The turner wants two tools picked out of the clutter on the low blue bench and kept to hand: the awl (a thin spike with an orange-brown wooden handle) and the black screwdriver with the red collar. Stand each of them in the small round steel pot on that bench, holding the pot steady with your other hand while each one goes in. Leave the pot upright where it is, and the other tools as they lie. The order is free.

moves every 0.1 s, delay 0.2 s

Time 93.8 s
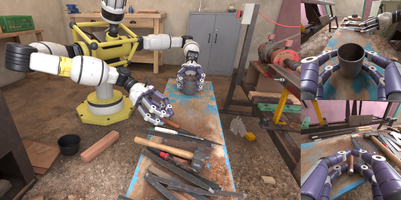C527 R518622448572544446441497419000t529491734i529513734m471521734r471478734e352549455 L566619543481540411402500521081t529553734i529447734m471447734r471553734e590577736

Re510473508 Lt500496500i500506500m500506499r500493499
Ri500497499e510473509 Li500507499m500508499r500492499
Re511472510 Lt500495499
R499502499e508479508 L500501500501500500500t500496499m500507499r500493499
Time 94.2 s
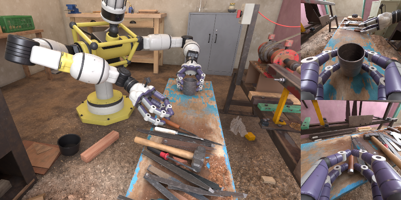C527 R518622448572543446441497419000t529491734i529513734m471521734r471478734e355540458 L566619543481540411402500521081t529554734i529447734m471447734r471554734e590577736

Re505487505 Lt500497499i500505499m500506499r500494499
Lm500505499
hold
Lt500496500i500506499m500507499r500492499
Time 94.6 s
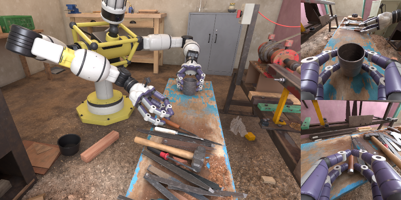C527 R518622448572543446441497419000t529491734i529513734m471521734r471478735e357532461 L566619543481541411402500521081t530554734i529447734m471447734r471554734e590577736

Lt500495500i500507499m500508499
Lr500491499
R500500500e498505498 Lt500496499r500492499
R500496500t500501499e495506497 Lt500497499i500506499m500506499r500494499
R501488499e493507497 Lt500498499i500504499m500505499r500495499
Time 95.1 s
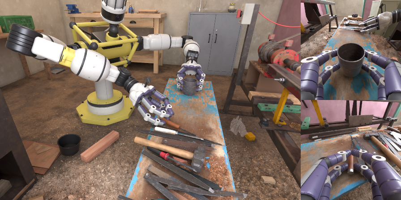C527 R518622448572544446441497419000t529491734i529513734m471521734r471478734e357532461 L566619543481541411402500521081t530554734i529447734m471447734r471554734e590577736

R502477498e488508496 Lt500498500i500504500
R504472497e490503498 Lt500496499i500506499m500506499r500493499
R507464497500498500500 Lt500495499i500508499m500508499r500491499
R511456498500496500500 Lt500494499
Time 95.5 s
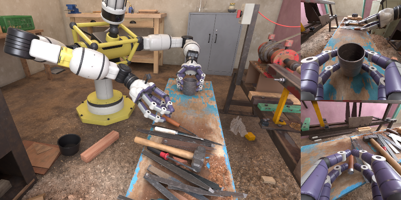C527 R519616447571545446441497419000t529490734i529513734m471521734r471478734e354535460 L566619543481541411402500521082t530554734i529447734m471447734r471554734e591577736

R513461500501495500500t500502499e492488504 Lm500509499r500491499
R515461503501493500500e492497501 Lt500495500m500508499
R515458505501491500500e490491503 Lt500496500i500507499r500492499
R517457508500490500500e494482507 Lm500507499r500493499
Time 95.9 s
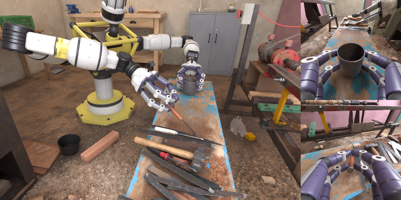C527 R524599447574545450446497416000t529490734i529513734m471521734r471478734e351530461 L566619543481541411402500521081t530553734i529447734m471447734r471553734e590577735

R518459511500490500500 Lt500497499i500506499m500506499r500494499
R517464517501490500500e499493503 Li500505499m500505499
R516463525501491499500e500495502 Lt500498500i500504500m500505500r500495500
R514465531501491499500 Lt500497499i500505499m500506499r500494499
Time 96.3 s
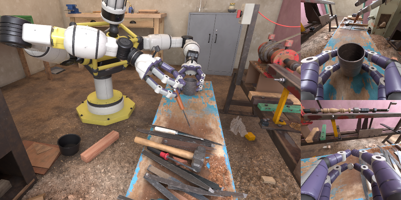C527 R531582452580547462458497409000t529490734i529513734m471521734r471479734e349523464 L566619543481541411402500521081t530554734i529447734m471447734r471554734e591577736

R515467536500491499500 L501501500t500496499i500507499m500508499r500492499
R515468537500492499500
R516468540500492499500
R515468539501492499500e511496503
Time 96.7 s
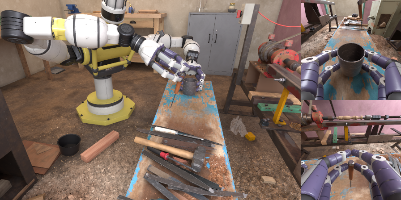C527 R539565468585546474472498404000t529490734i529513734m471521734r471479734e352517467 L566619543481541411402500521081t530554734i529447734m471447734r471554734e590577735

R515470540501491500500e512498502
R515475539501491500500e512493505
R516476541500491499500e513492506
R515484541500492499500e515493506
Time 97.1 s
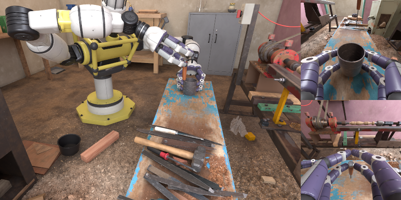C527 R545553484587547484482499402000t529490734i529513734m471521734r471479734e356515468 L566619543481541411402500521081t530554734i529447734m471447734r471554734e590577735

R516490541501492498500e516496505
R517493543501492498500e519496506
R517496544501492499500e520497506
R517497545501493498500e521498506
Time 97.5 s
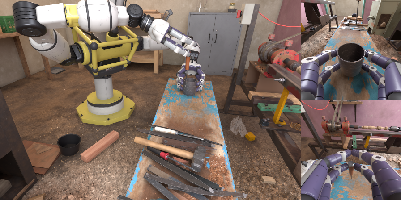C527 R551546503589546494494499400000t529490734i529513734m471521734r471479734e363511472 L566619543481541411402500521081t530554734i529447734m471447734r471554734e590577735

R516497544500493498500e520498506
R515498542500493499500e521498507
R514498537501494499500e519498507
R512499531
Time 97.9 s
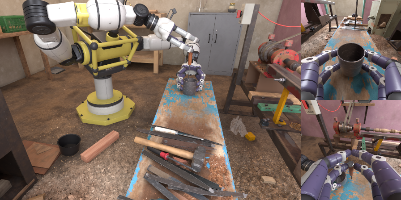C527 R559545523589545503504499400000t529490734i529513734m471521734r471479734e373509475 L566619543481541411402500521081t530554734i529447734m471447734r471554734e590577735

R509501526500498499500
R507501520
R506501515
R504501511
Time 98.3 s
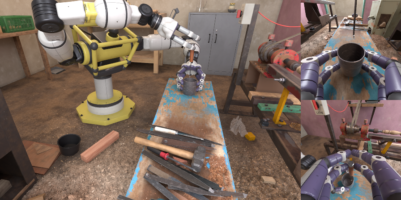C527 R563545536589544507508500400000t529490734i529513734m471521734r471479734e381507479 L566619543481541411402500521081t530554734i529447734m471447734r471554734e590577735

R502501507
R501500502
hold
hold
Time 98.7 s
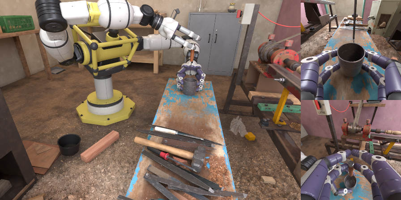C527 R565545540589544507508500400000t529490734i529513734m471521734r471479734e384507481 L566619543481541411402500521081t530554734i529447734m471447734r471554734e590577736

hold
hold
hold
hold
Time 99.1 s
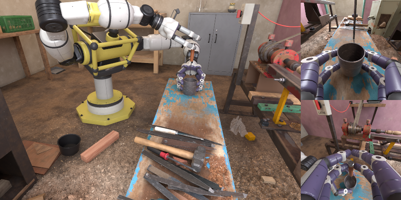C527 R565545540589544508509500400000t529490734i529513734m471521734r471479734e384507481 L566619543481541411402500521081t530554734i529447734m471447734r471554734e590577736

hold
hold
hold
hold
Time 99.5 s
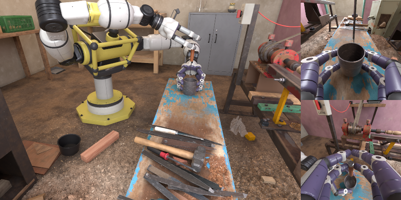C527 R565545540589544508509500400000t529490734i529513734m471521734r471479734e384507481 L566619543481541411402500521081t530554734i529447734m471447734r471554734e590577736

hold
R501504500e500500500
R502510498501500500500e501503498
R503519496503500500500e502510494
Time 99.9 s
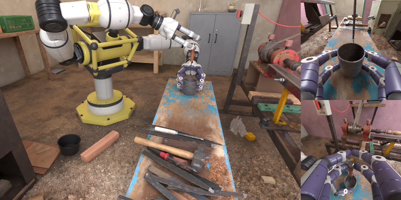C527 R565545540589544508509500400000t529490734i529513734m471521734r471479734e384507481 L566619543481541411402500521081t530554734i529447734m471447734r471554734e590577736

R503527492505500500500e502518489
R503534489508499501500e500524485
R502534486512499501500
R501531484514500501500
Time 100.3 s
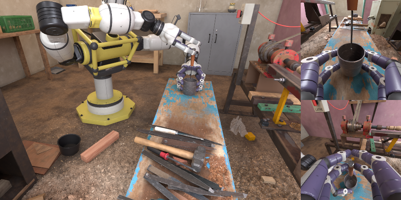C527 R566555538589544510508505401000t529490734i529513734m471521734r471479734e385510479 L566619543481541411402500521081t530554734i529447734m471447734r471554734e590577736

R501532481515500501500
R502531481515499501500e494532483
R502530480514499501500
R502525482513500501500
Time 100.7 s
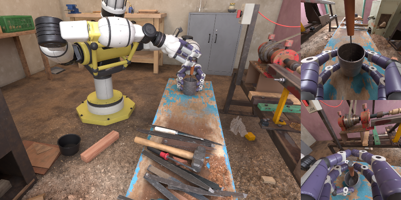C527 R567570530588543521509529405000t529490734i529513734m471521734r471479734e384527469 L566619543481541411402500521081t530554734i529447734m471447734r471554734e591577736

R502520484512500501500
R502517486509500501500
R501516487508500501500
R501514489508500500500
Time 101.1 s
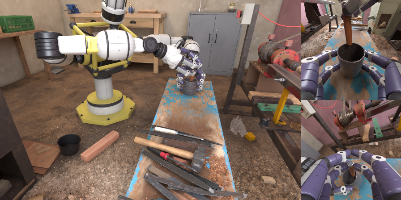C527 R568579524587540528508544410000t529490734i529513734m471521734r471479734e383538464 L566619543481541411402500521081t530554734i529447734m471447734r471554734e591577736

R501513489507500500500
R501510493505500500500
R501506496503500500500
R501503498
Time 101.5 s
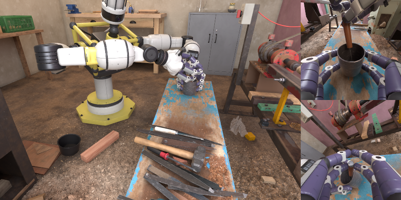C527 R568585519587537533508554416000t529490734i529513734m471521734r471479734e382552460 L566619543481541411402500521081t530554734i529447734m471447734r471554734e591577736

Rr500503499
R500500500500500500500t500495500i500503499m500501499r500499499
Rt500484501i500514500m500508500r500492500
Rt500484500i500520501m500512501r500488501
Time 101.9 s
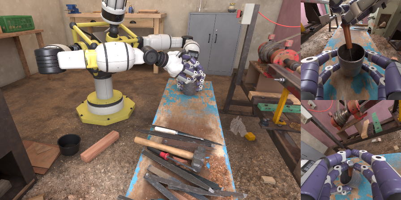C527 R569585519587537533508555417000t529489734i529513734m471521734r471479734e382554460 L566619543481541411402500521081t530554734i529447734m471447734r471554734e591577735

Rt500482500i500518501m500511501r500489501
Rt500489500i500510500
Ri500503500
hold
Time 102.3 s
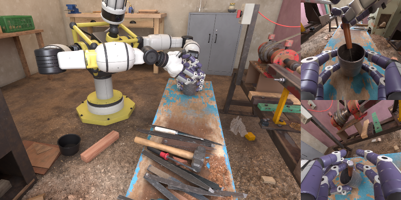C527 R569586519587537533508555417041t529468734i529533735m471533735r471467735e382554460 L566619543481541411402500521081t530554734i529447734m471447734r471554734e591577735

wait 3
Re500514498
Re502526497
Re502531497
Re502534497
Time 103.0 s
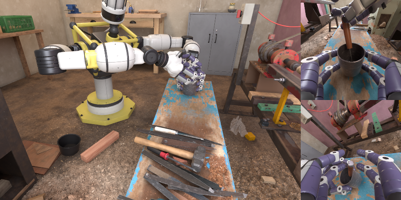C527 R568585519587538533508555417043t529466734i529534735m471534735r471466735e382559460 L566619543481541411402500521081t530554734i529447734m471447734r471554734e590577736

R500500500e503534498
Re505534500
Re505534501
Re505534502
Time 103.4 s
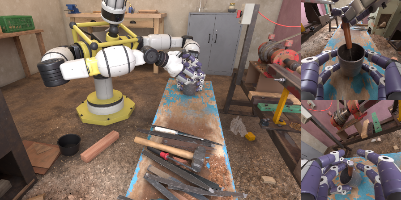C527 R568586519586538533508555417043t529466734i529534735m471534735r471466735e383569459 L566619543481541411402500521081t530554734i529447734m471447734r471554734e591577735

Re507535504
Re507535505
Re508534506
Re509535508
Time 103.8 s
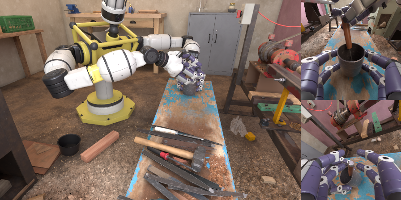C527 R568586519586538533508555417043t529466734i529534735m471534735r471466735e386584460 L566619543481541411402500521081t530554734i529447734m471447734r471554734e590577735

Re510535510
Re511534511
Re512534512
Re513534514
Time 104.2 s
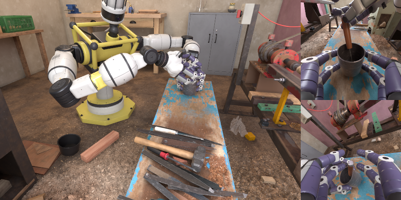C527 R568585519586538533508555417043t529466734i529534735m471534735r471466735e391601464 L566619543481541411402500521081t530554734i529447734m471447734r471554734e590577735

Re514533516
Re515532518
Re516531519
Re517530521
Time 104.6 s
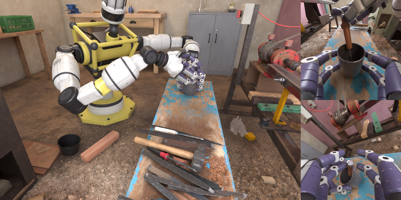C527 R568585519586537534508555417043t529466734i529534735m471534735r471466735e397615471 L566619543481541411402500521081t530554734i529447734m471447734r471554734e590577735

Re518529523
Re518527524
Re519526525
Re521525527
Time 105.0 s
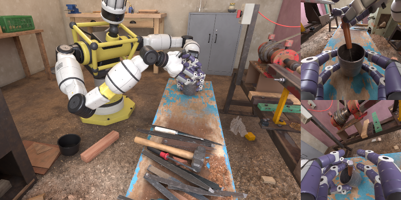C527 R568585518586537534509555417043t529466734i529534735m471534735r471466735e404627480 L566619543481541411402500521081t530554734i529447734m471447734r471554734e590577735

Re521524529
Re522521530
Re522518530
Re523517532
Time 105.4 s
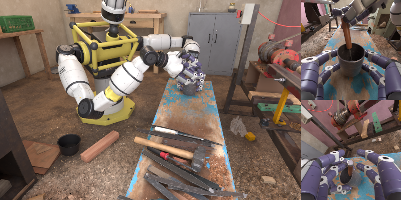C527 R568586518586537534509555417043t529466734i529534735m471534735r471466735e412638492 L566619543481541411402500521081t530554734i529447734m471447734r471554734e590577735

Re523515533
Re523512533
Re523510534
Re523508535
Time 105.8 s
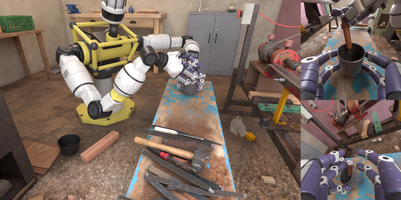C527 R568586518587537534509555417043t529466734i529534735m471534735r471466735e421645506 L566619543481541411402500521081t530554734i529447734m471447734r471554734e590577735

Re516504523
hold
R501499501
hold
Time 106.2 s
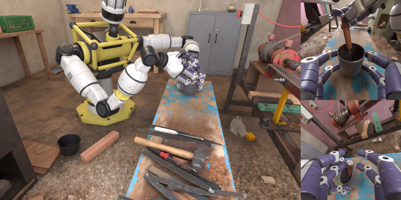C527 R568586518587537534509555417043t529466734i529534735m471534735r471466735e427647516 L566619543481541411402500521081t530554734i529447734m471447734r471554734e590577735

hold
R500499500
R500494496
R501489491
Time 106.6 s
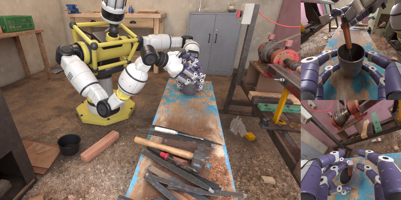C527 R568586519587537533508555417043t529466734i529534735m471534735r471466735e427647516 L566619543481541411402500521081t530554734i529447734m471447734r471554734e590577735

R500482482500501500500
R497478473499502500500e504481486
R489484462498505500500e497487484
R482495456497508501500e487498483
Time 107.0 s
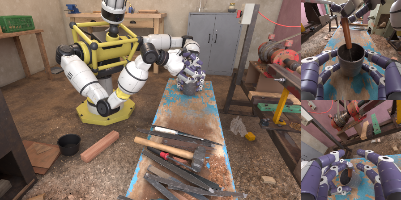C527 R569581515587537533508555417043t529466734i529534735m471534735r471466735e428643513 L566619543481541411402500521081t530554734i529447734m471447734r471554734e590577735

R476506449496512501500e478508483
R473511449496512500500e474513485
R471513447496513500500e472515486
R471514446495513500500t500505500i500495500m500495500r500506500e473514486
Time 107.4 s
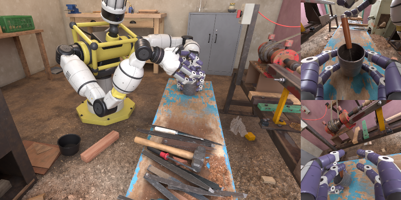C527 R560579492590539519496551414043t529466734i529534735m471534735r471466735e421642504 L566619543481541411402500521081t530554734i529447734m471447734r471554734e590577736

R471513447495513501500e473513487
R471514446495513501500t500505500i500495500m500495500e473512488
R471513447495513501500i500496499m500497499r500504499e474511490
R471515447495513501500t500506498i500490497m500491497r500509497e474511491
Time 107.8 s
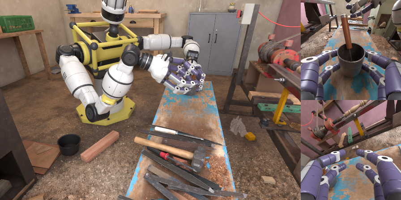C527 R550584471592540502481546413035t529470734i529530735m471531735r471470735e412647499 L566619543481541411402500521081t530554734i529447734m471447734r471554734e590577736

R472514447495513500500t500501500i500499500m500499500r500501500e475511492
R472514447495514500500i500502501r500498501e476511493
R472514447495514501500e477510494
R471514446495514501500e478509496
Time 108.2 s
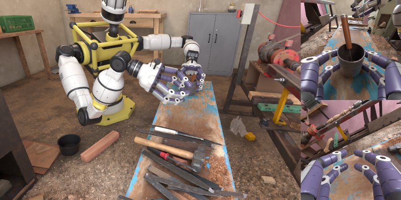C527 R537590447590540482465540415023t529475733i529523733m471524733r471477733e401652495 L566619543481541411402500521081t530554734i529447734m471447734r471554734e590577736

R472514447495513500500r500499500e479509497
R471514445495514500500e480509498
R472515446495514500500t500499500e482509499
R473514447495514500500e484508500
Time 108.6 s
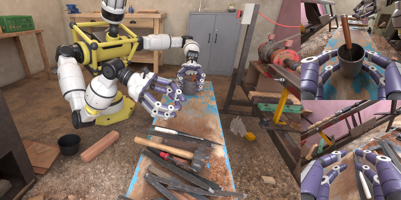C527 R525595423584538463449534421029t529473734i529527735m471527734r471473735e391655492 L566619543481541411402500521081t530554734i529447734m471447734r471554734e590577736

R473515448495514500500e486508501
R475513453495512500500e488508502
R481510463496510500500e491505501
R489506478497507500500e489502497
